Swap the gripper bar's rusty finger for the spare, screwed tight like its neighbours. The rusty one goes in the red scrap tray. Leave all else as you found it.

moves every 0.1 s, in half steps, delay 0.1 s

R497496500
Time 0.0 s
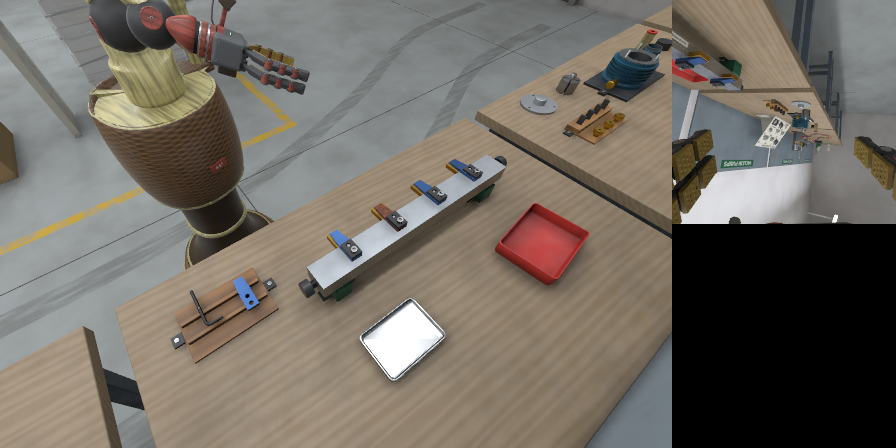C553 R478586418588544519471516594132e377472451

B502502500
B507508500
B514516500
B521524500
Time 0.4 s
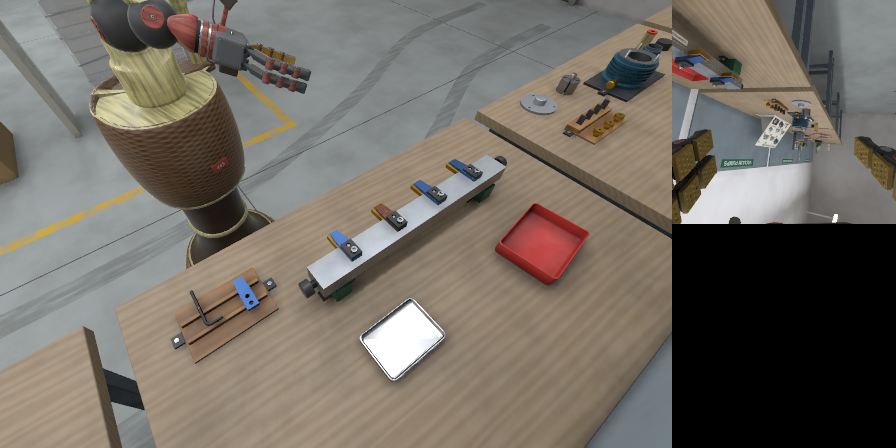C553 R480586418588543519471516595132e378471451

B528532501
R504500504 B533539501
B538544501
B542548501
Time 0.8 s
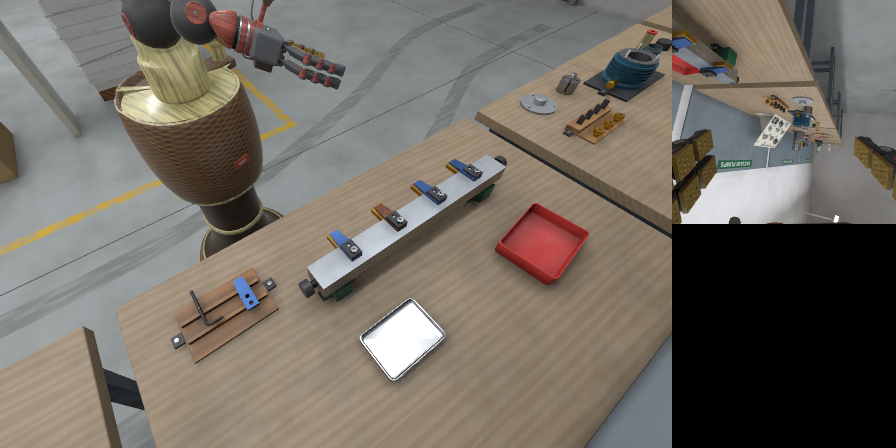C553 R499586423588544519471516594132e395472455

B544550501
B545552501
B546552501
B545551501
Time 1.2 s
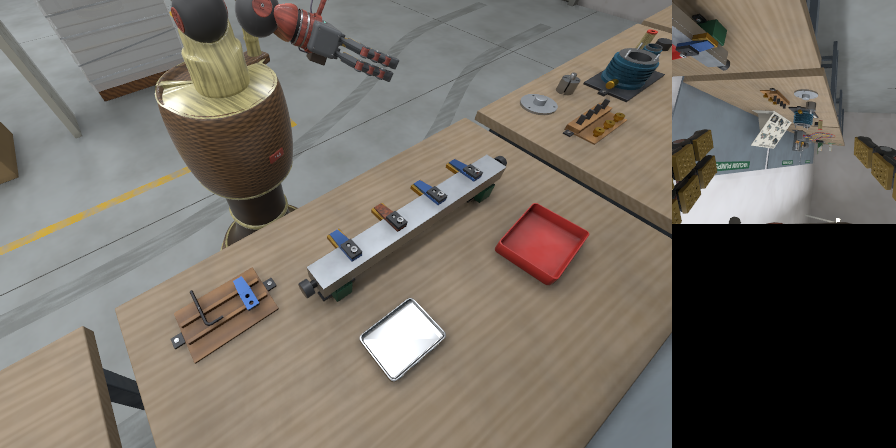C553 R527586430588544520471516594132e422472461

B542548500
B539545500
B534540501
B529533501
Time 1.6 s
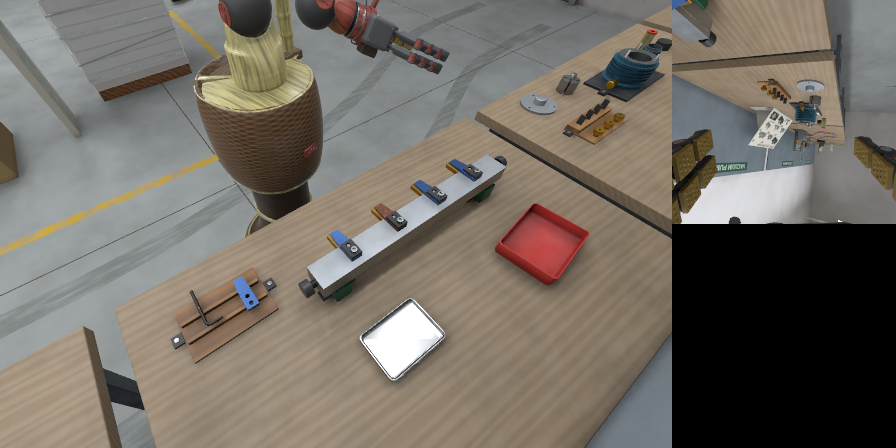C553 R553586436588544520471516594132e448471468

B523525500
B516518500
B508510500
hold
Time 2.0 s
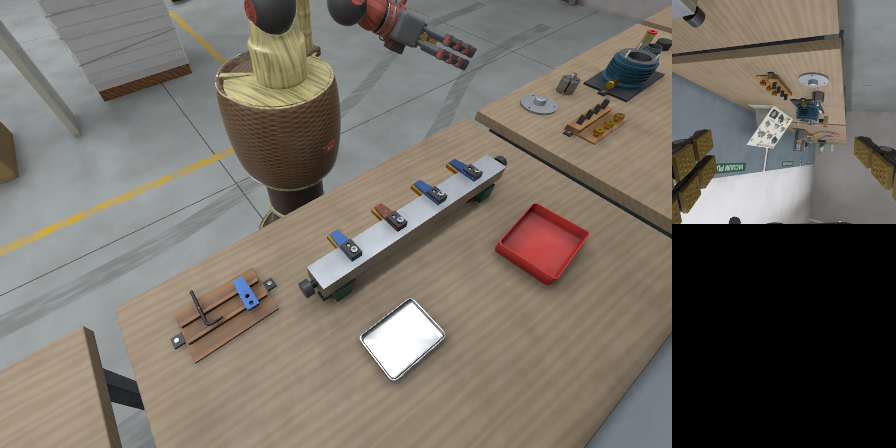C553 R565586439588544520471516594132e463471471

hold
hold
hold
hold
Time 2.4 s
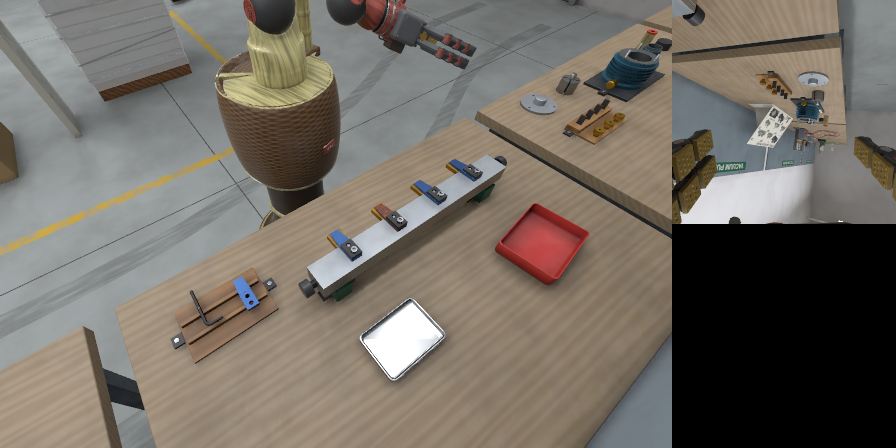C553 R565586439588544520471516594132e464471471

R484502485501500501460
R462508467503502500460
R437514444504504501460
R423520428507504504500
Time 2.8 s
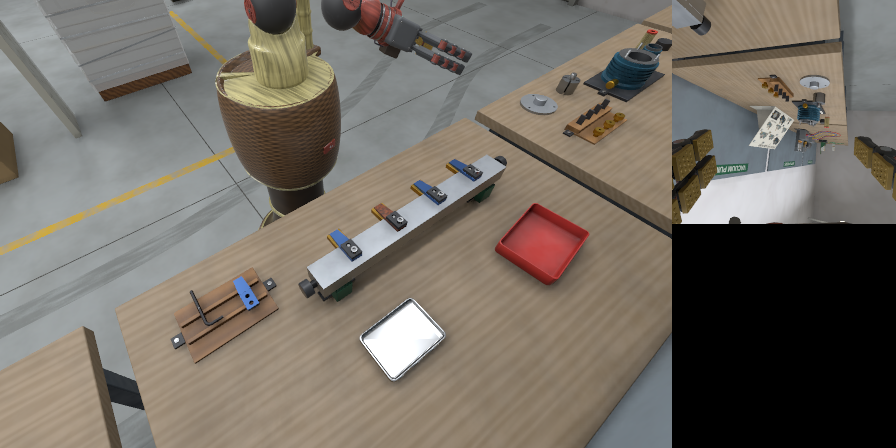C553 R561588435588544520471515595132e464472470

R411522414509506505500
R403526407512506505500
R399526406510506507460
R399526406512506508460
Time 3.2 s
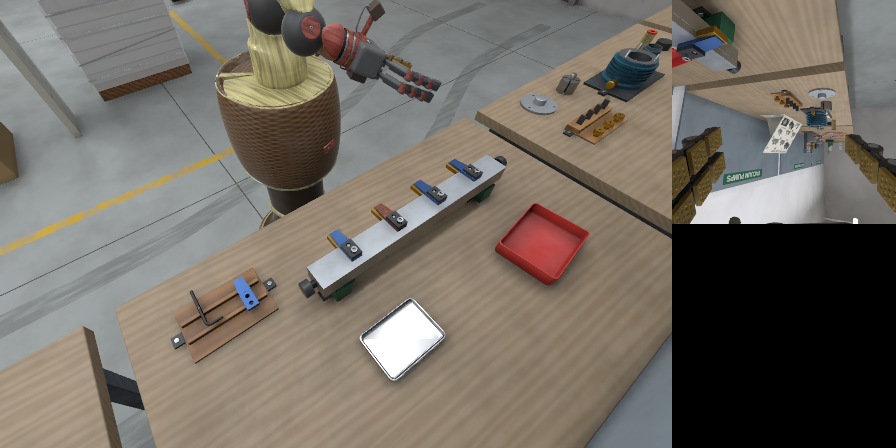C553 R541593417587545520475507597115e464474458

R401524407510508510460
R401526407512508511460
R401526407512508511460
R401526407512508511460
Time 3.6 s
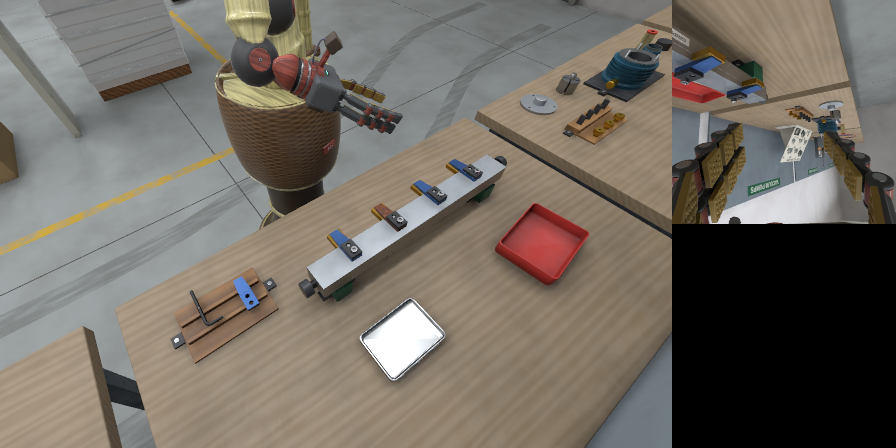C553 R520599398585548519480497598078e458477443

R402524406510510512460
R401524407512510514460
R402526409513512515462
R402526409513512515500
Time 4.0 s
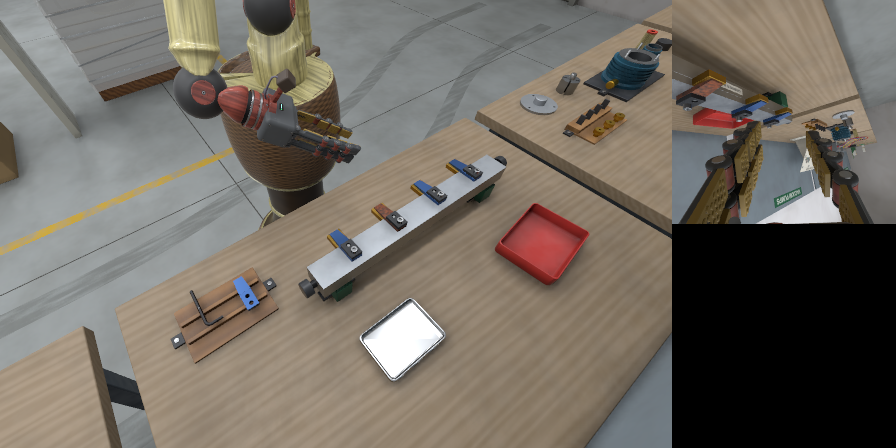C553 R499605378583553519487486598042e450483429

R402526409513514515500
R402526406513514515500
R402526406515514516500
R402526406515516516500
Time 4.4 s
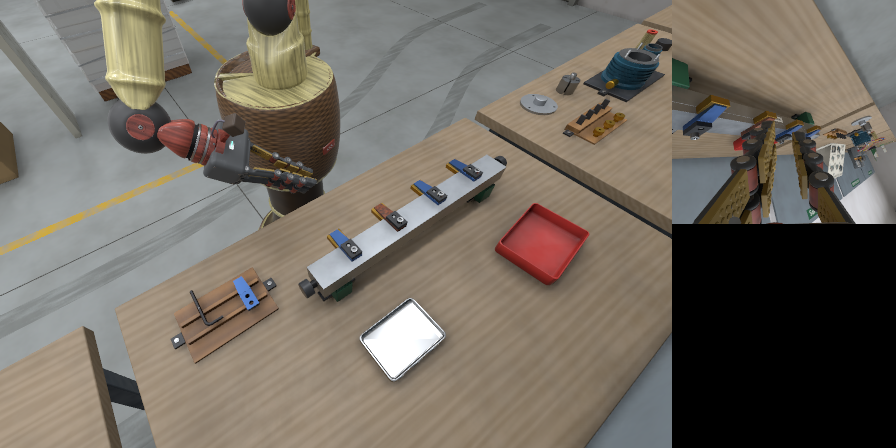C553 R478611358579559517498474597017e440491416

R402526406516518518500
R402528409516520518500
R403528407516522521500
R402528409516522521500
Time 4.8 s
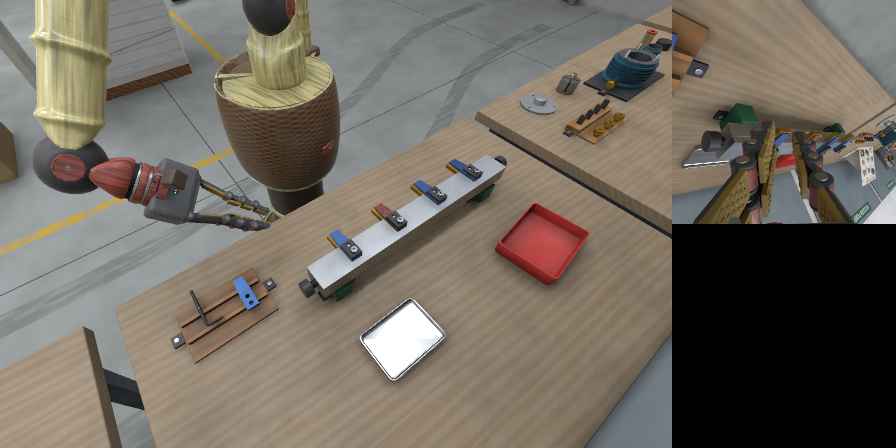C553 R456617339574566516514463592017e431501405

R403530407518524522500
R403534407519528523500
R403536407521530525500
R406538410521534525500
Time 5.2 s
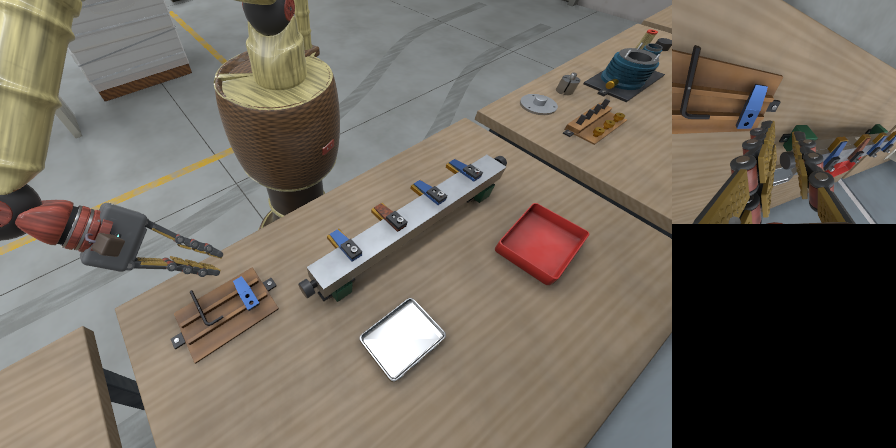C553 R435624320566574514535453581017e423515395

R415540418521536525500
R428540430521538525500
R453538453521534522500
R477532475516528518500
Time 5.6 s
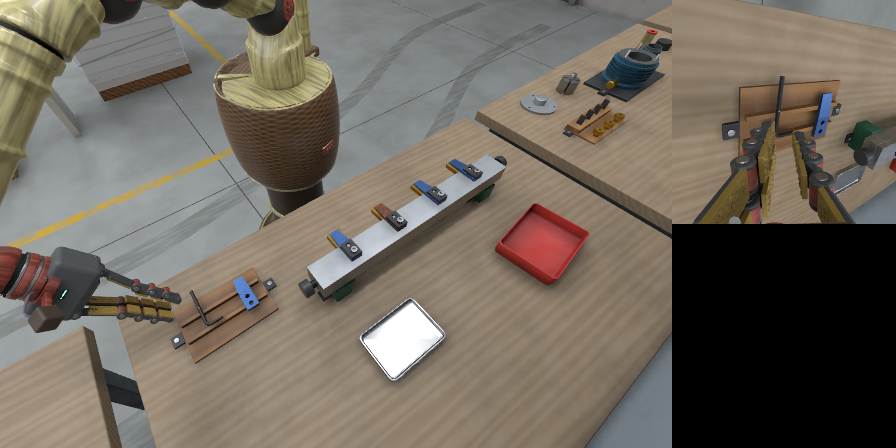C553 R418633304556582513561449560018e416533386

R494518492508518512500
R501502499
hold
hold
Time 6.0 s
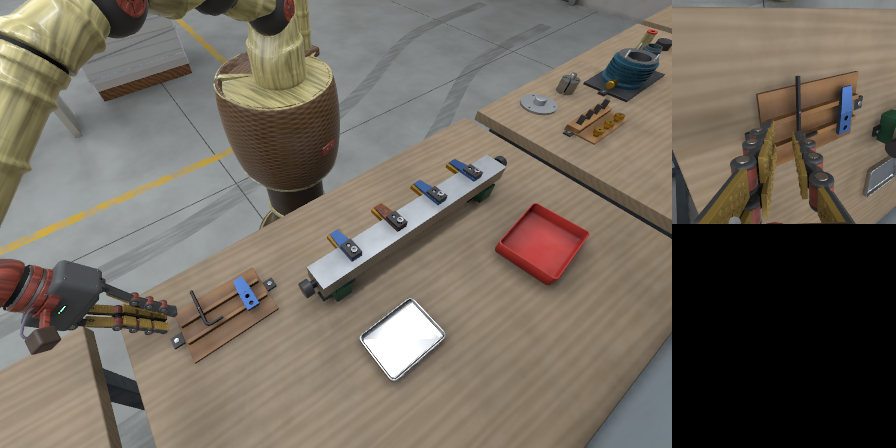C553 R416637302552585512571450550017e416537384

hold
hold
R500494503
R500492506
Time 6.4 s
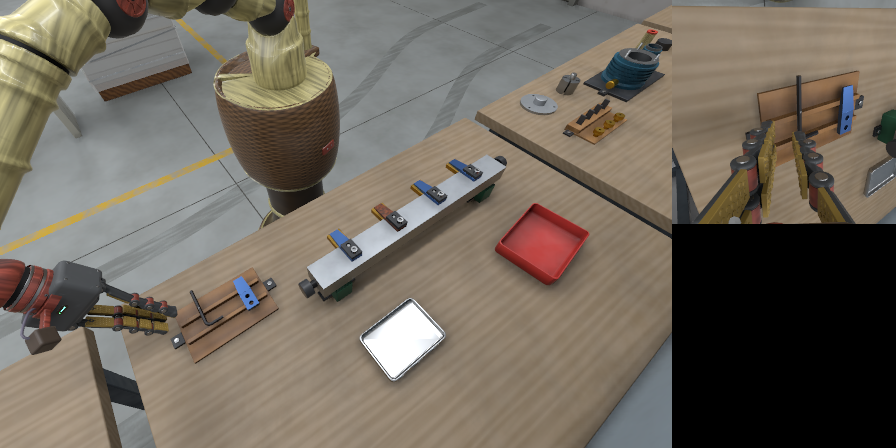C553 R416637301552585512571450550017e417537384

hold
hold
R500496503
hold
R503502514503496503500
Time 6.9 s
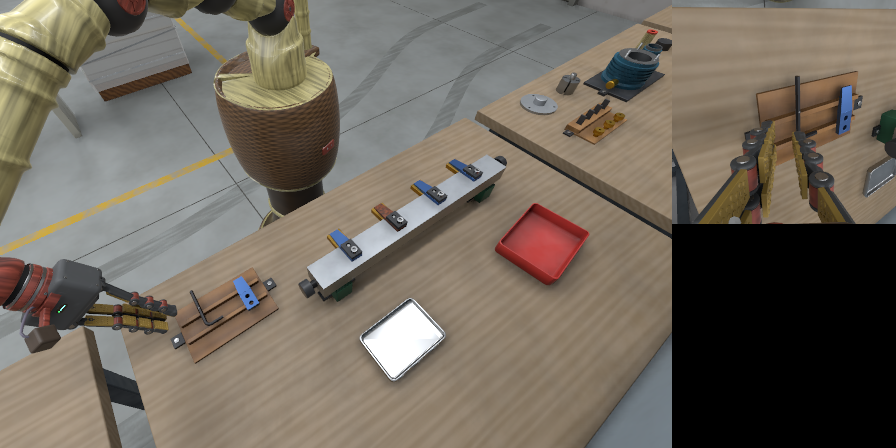C553 R416637302552585512571450550017e417537384

R508510532510492507500
R513520548516488512500
R513524553519484515500
R513524548516486512500
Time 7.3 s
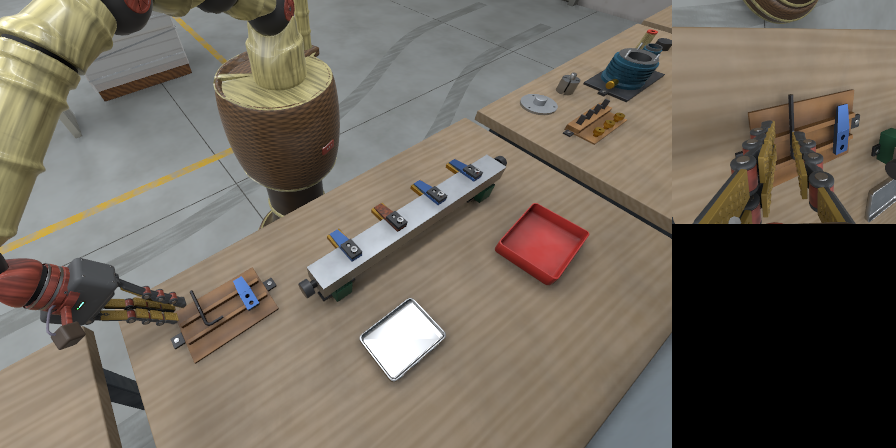C553 R418640308545586522570450551017e419536383

R514522532510492507500
R511520518
R509518514
R506514511
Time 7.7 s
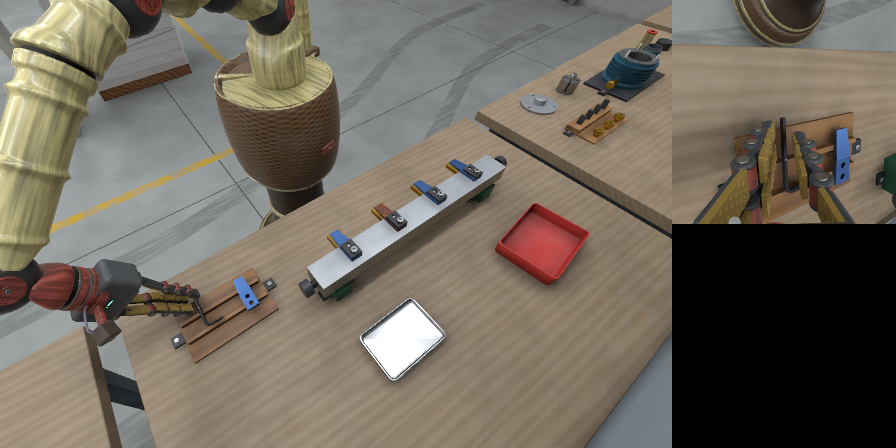C553 R421645313540587529570450551017e422537382

R504504507
hold
hold
R500498503500500500483
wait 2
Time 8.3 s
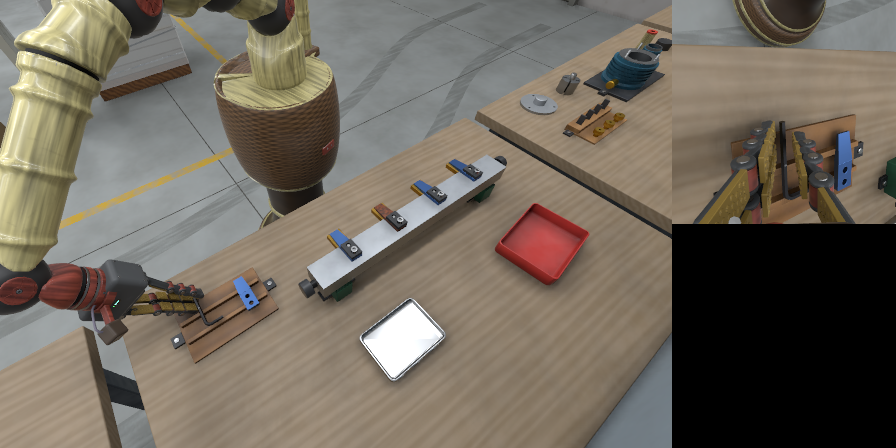C553 R422647314540587529570450551017e423537382

hold
hold
hold
hold
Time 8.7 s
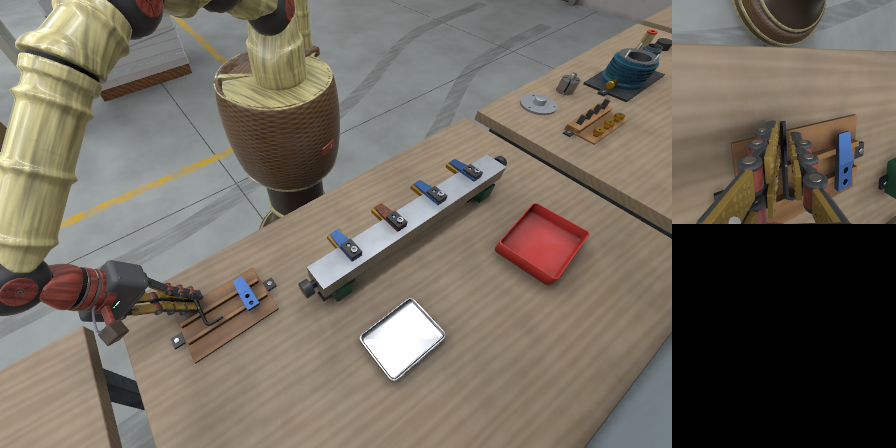C553 R422648314540587530570450551006e423537382

hold
hold
hold
hold
R500476503499498499500
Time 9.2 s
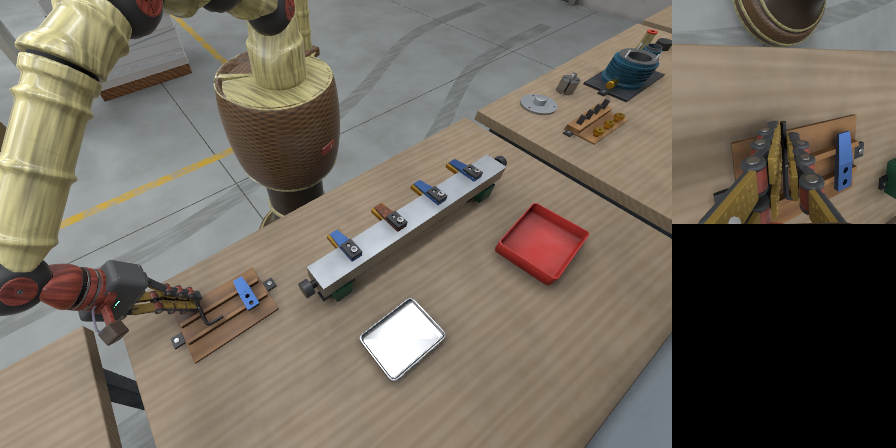C553 R422647314540587530570450551005e423537382

R507452504494494497500
R527430506483480489500
R553420514468464481500
R580418517457452476500
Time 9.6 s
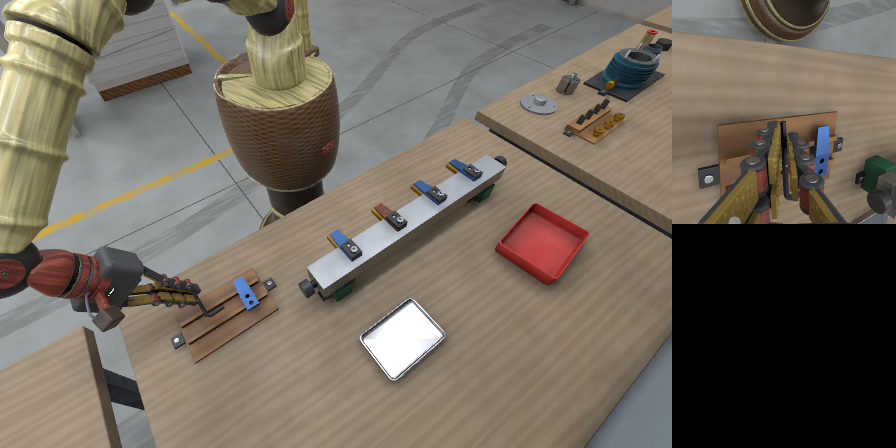C553 R426638315542587526562452562005e424530385

R600420522451446473500
R614428524448442476500
R620434524447442478500
R624440525446442479500
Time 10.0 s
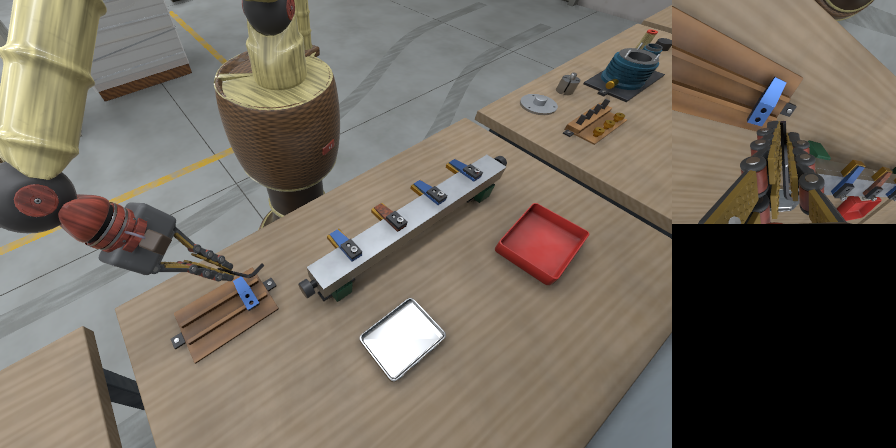C553 R448622318548587512523474594005e434509396

R627444525444444484500
R628448527444446486500
R633452528443446491500
R633458528442446492500
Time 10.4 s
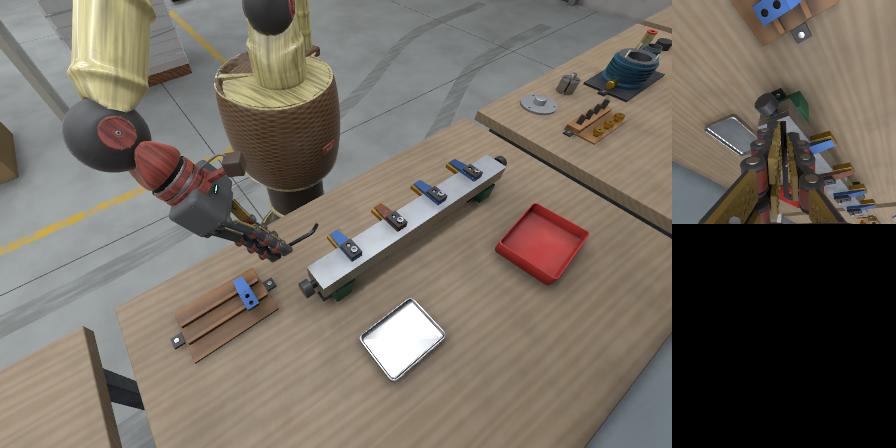C553 R475612323554584498483513598005e446495408

R634462527440448496500
R635472528442448501500
R635482528442450506500
R625498527445452509500
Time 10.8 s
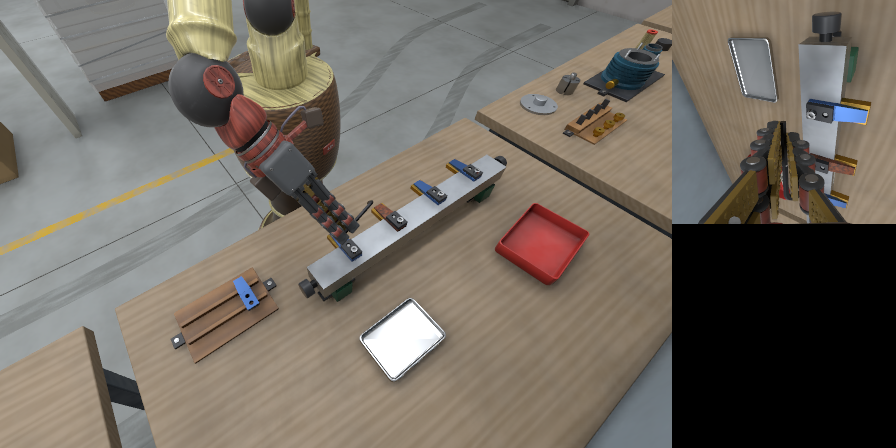C553 R503606328557581484449550570005e457487421

R607512523451456512500
R570526516465468508500
R536532509478480506500
R513522504490490502500
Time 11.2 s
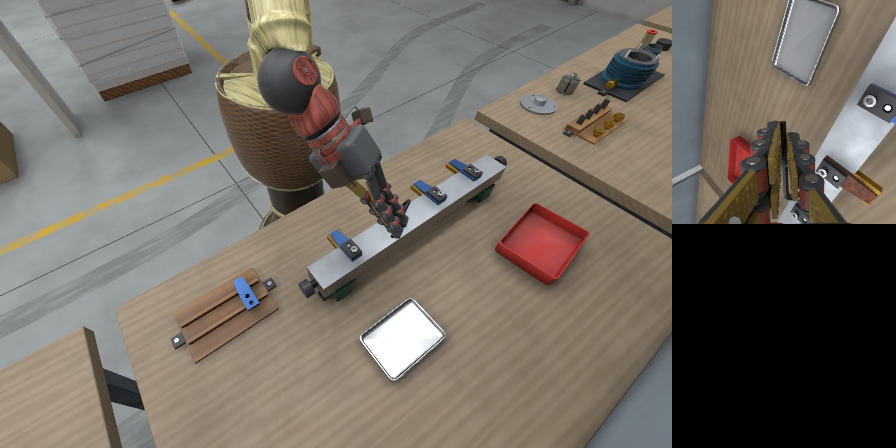C553 R523610331556579475429561536005e466487427

hold
hold
hold
hold
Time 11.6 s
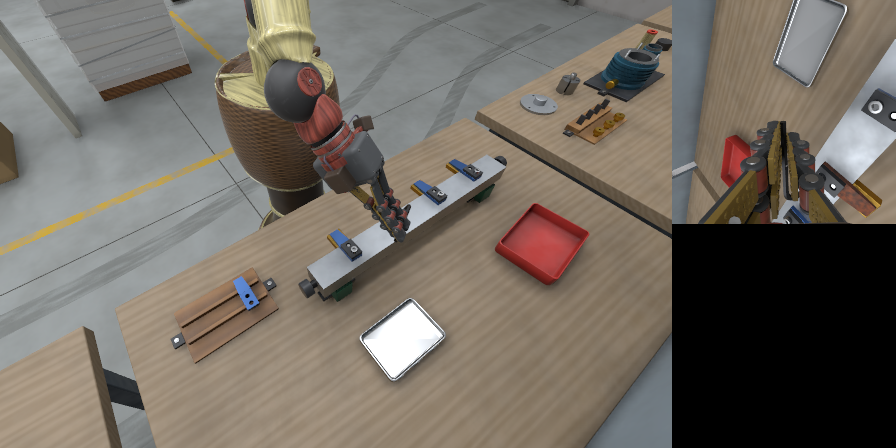C553 R524612331556579475428562533005e467488426

hold
R496510504
R493522507497500500500
R496524507
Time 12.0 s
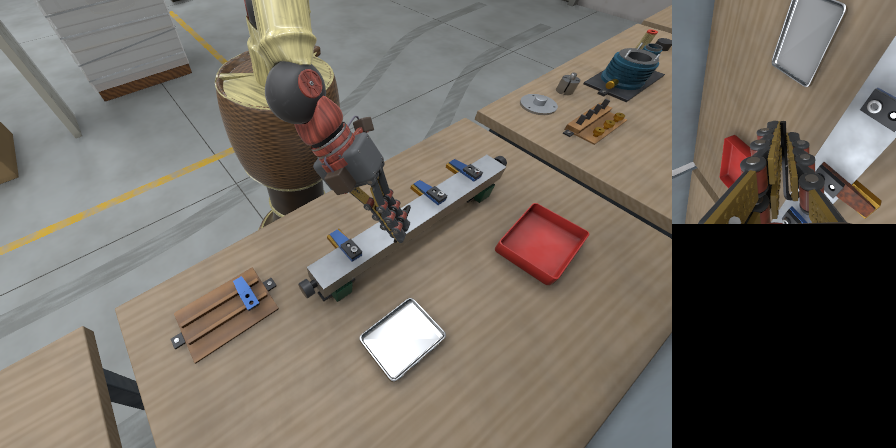C553 R523613332556579475428561533005e467489426

R499516504
R499510504
R500506503
R501502501
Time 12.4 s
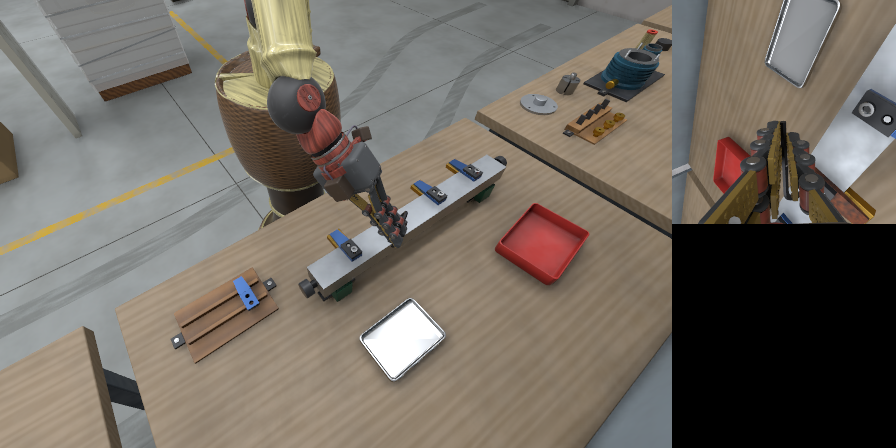C553 R523618332556579474428562532005e468491424

R501500501
R504500501
R504500501499500499500
R503498503497500494500
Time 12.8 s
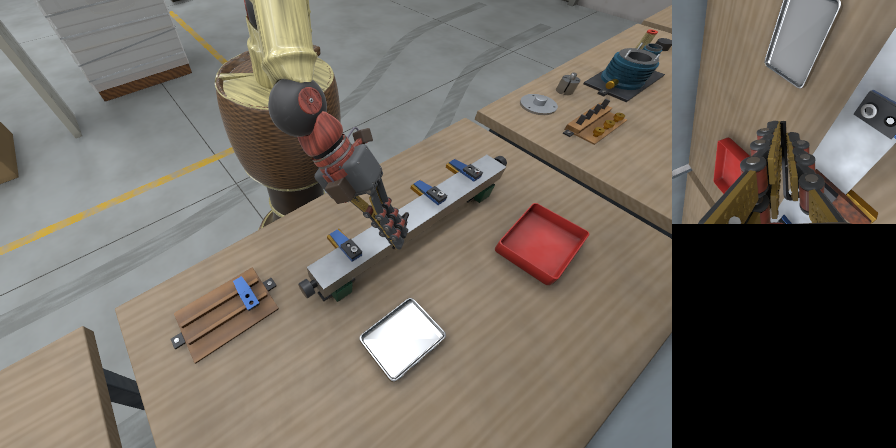C553 R524618332556579474428562532005e468491424

R499498504495502487500e493510493
R495498506492502482500
R492498506489500479500
R492498506489500479500
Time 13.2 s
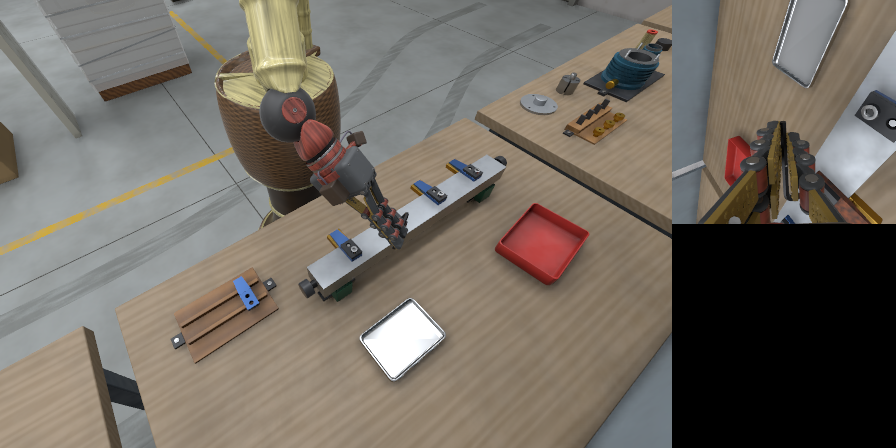C553 R523618332563571471435570530005e466493424

R492500506491500478500
R493500507491498478500
R490500507489498479500
R492500509492500482500
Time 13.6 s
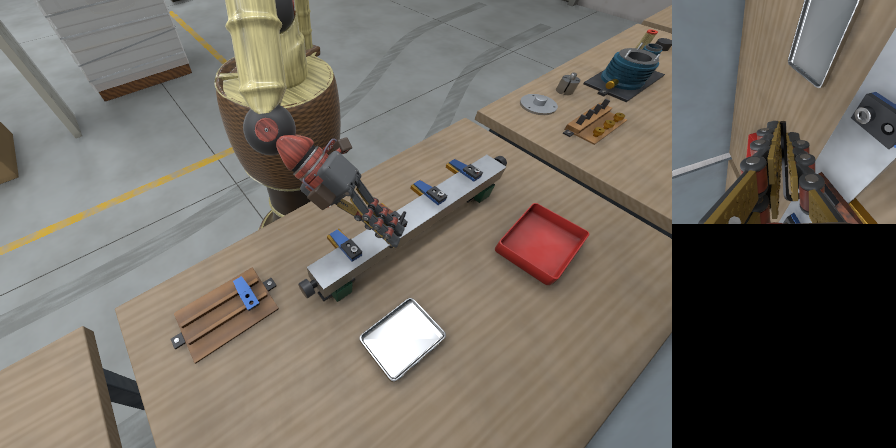C553 R522619333574558466447581524005e463498423

R493500507492500485500
hold
hold
R499496504500500500500
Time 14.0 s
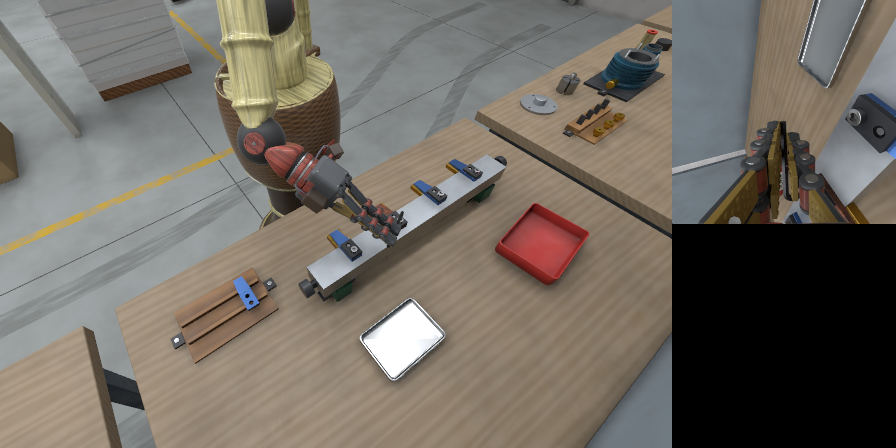C553 R520619333579550464455587520005e460502422

hold
R502496504500498500500
R510496498500484500500
R518496495500468500500
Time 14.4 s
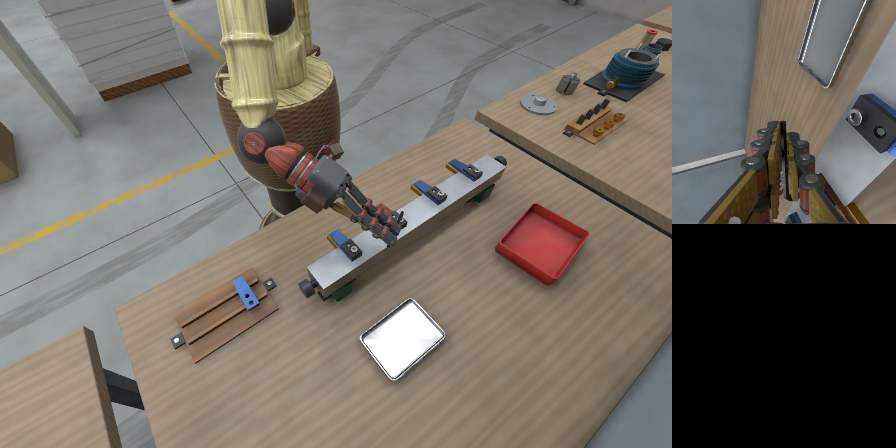C553 R521619333579550465454587519005e460502422

R520496494501464499500
R520496496499470499500
R517496499496474499500
R516494501496478499511
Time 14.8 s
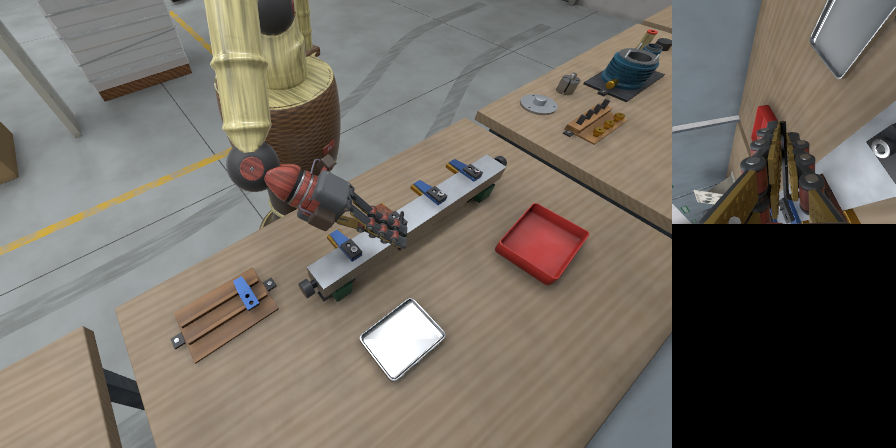C553 R524619331585550486450586508005e460506412

R511496502499486499500
hold
hold
hold
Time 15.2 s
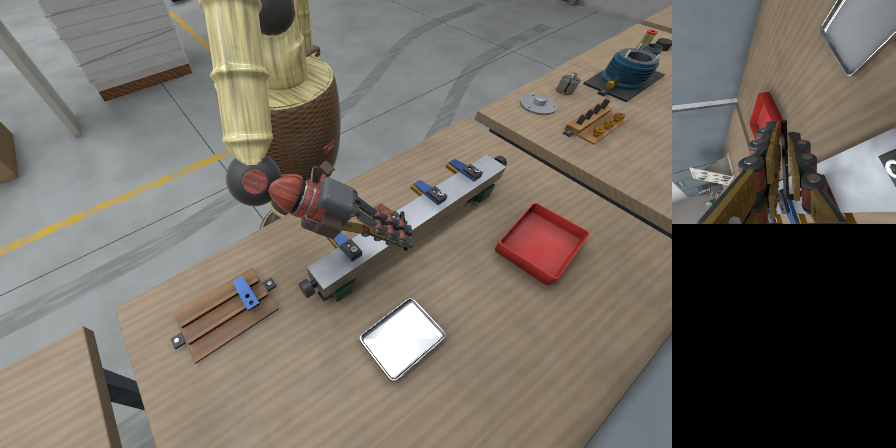C553 R526619331586550494450587503011e461509408

hold
R494496500
R482488502
R468478505500500506483
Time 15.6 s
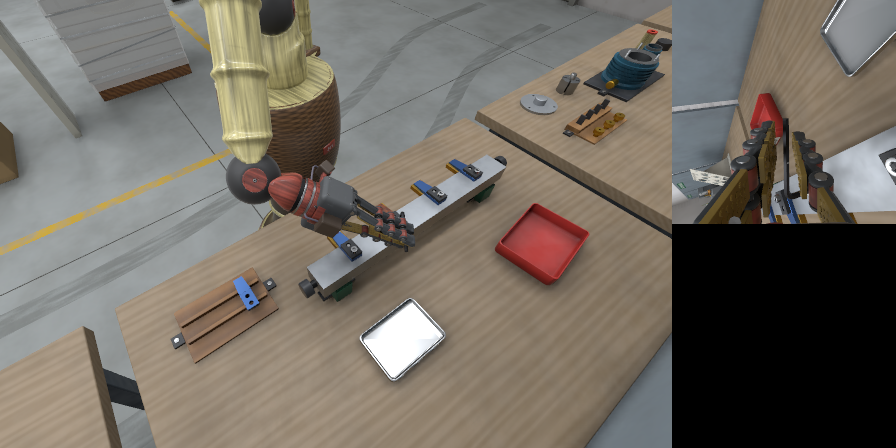C553 R526619331586550493450587503017e461509408

R472482512502500527500
R482494519506502549500
R494504524508504568500
R497508524507504578500
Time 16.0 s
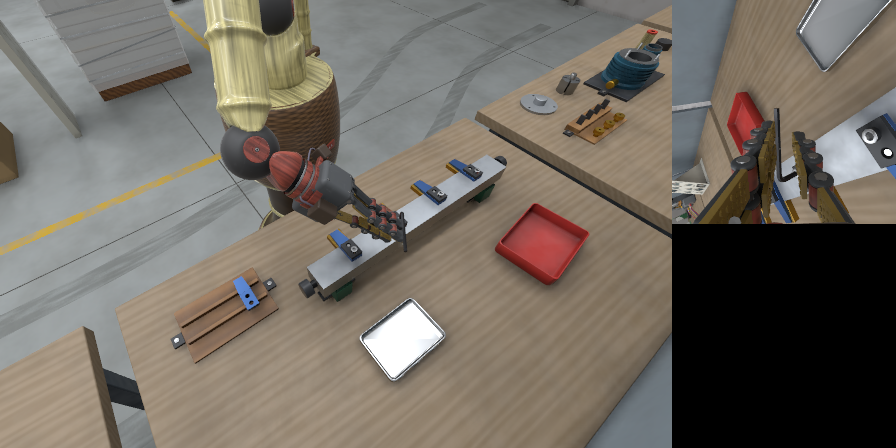C553 R520618334573569494432573506016e461502414

R499506521507504580500
R498506520507504578500
R498504517505504571500
R496504516504502564500
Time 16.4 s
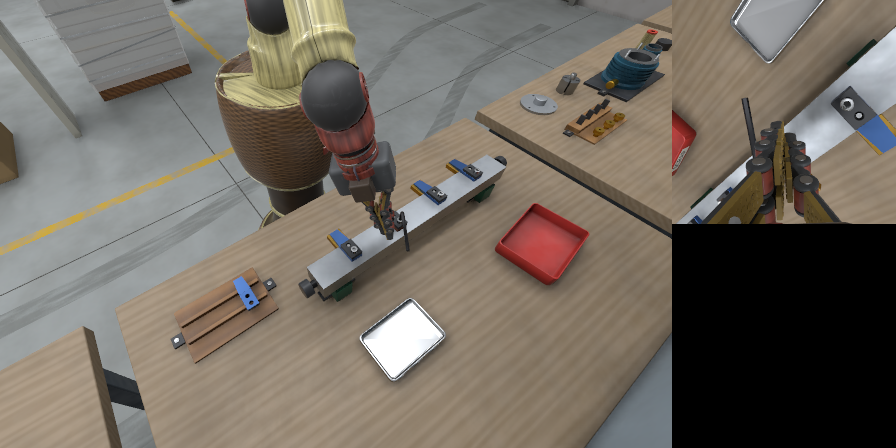C553 R520620338526596498404526512000e474492420

R512500505502502545500
R536498485501502523500
R565498484
R588498503
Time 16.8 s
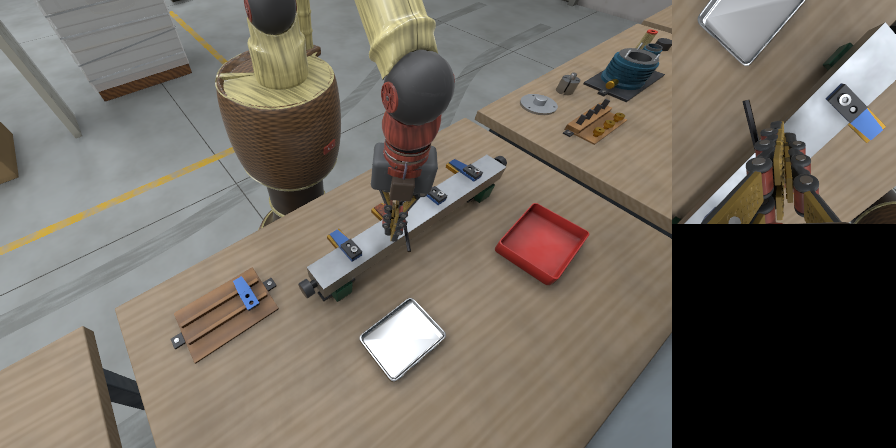C553 R525620336500600500401500514000e485495418

R591496541
R571496577
R529494598
R481494603
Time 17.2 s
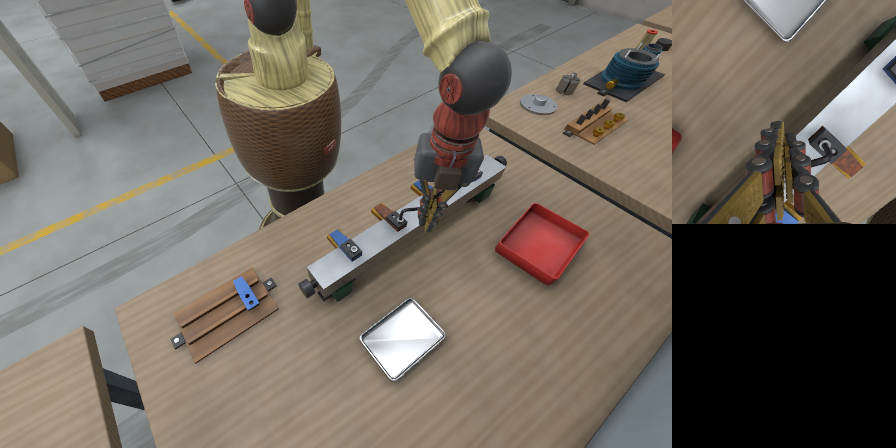C553 R542621346500600500401500514000e493496420

R439494583
R410496550
R401498503
R408500458
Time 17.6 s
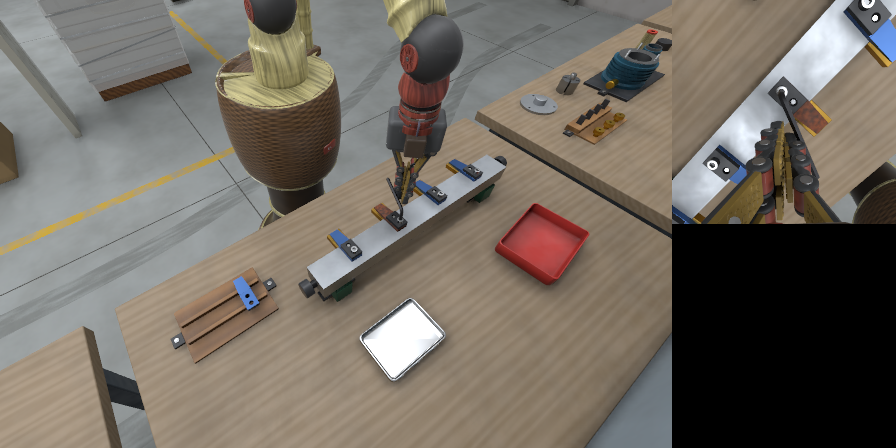C553 R529620361501600499401501514000e486488431

R439500421
R478498400
R524496404
R563498427
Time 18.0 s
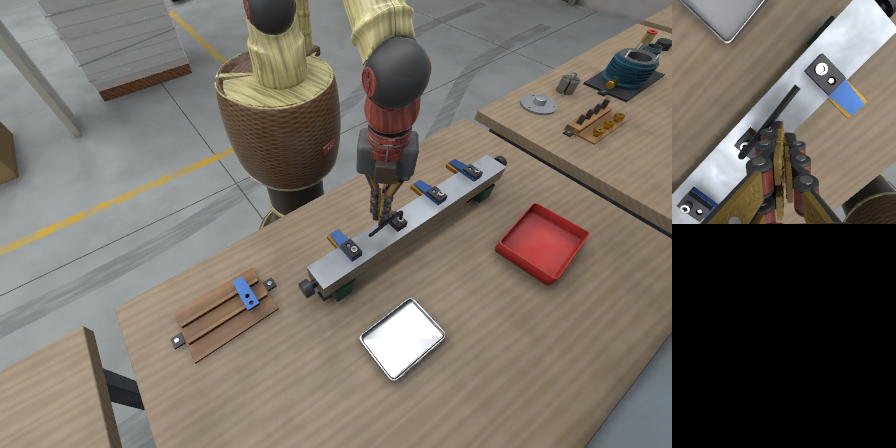C553 R519620344501600501401501514000e482490424

R588496467
R599494511
R585494555
R555494587
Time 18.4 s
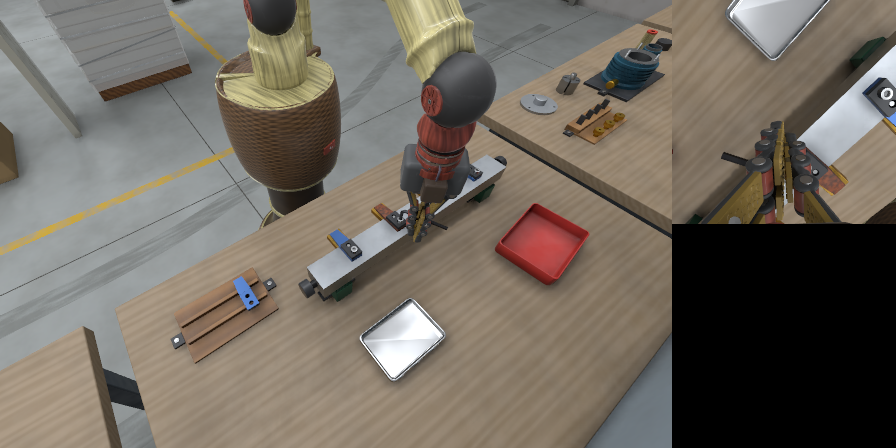C553 R535621337500600501401500514000e491498417

R509492602
R464494597
R427496569
R403498530
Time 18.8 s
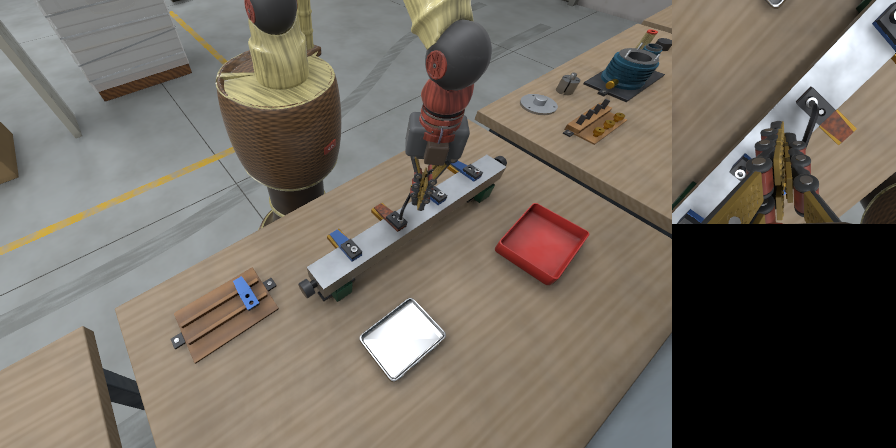C553 R539620356500600500401500514000e491491428

R402498485501500501500
R417498442
R453500412
R495500400
